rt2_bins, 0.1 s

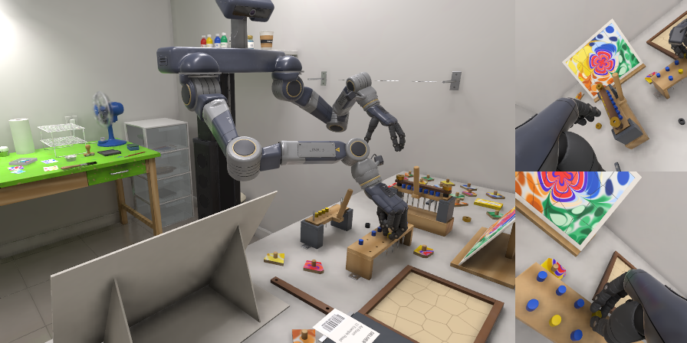R 636 -17 82, 0 0 -100, 100 1 0, 3, tips 15 39 124, 24 56 125, 6 57 125, -10 41 64, -21 39 57. L 462 270 249, 0 0 -100, -100 0 0, 96, tips 15 12 123, 21 -106 124, 4 -106 125, -13 -107 122, -28 -104 102. Base. Camera 958 -848 509, -67 68 -29, 71 70 -1

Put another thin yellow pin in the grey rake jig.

0 128 128 134 128 128 128 255 128 128 128 128 128 128 128 127 127 128 128 127 128 128 128 128 128 128 128 128 128 0 128 128 128 128 128 128 128 128 128 128 128 128 128 128 128 128 128 128
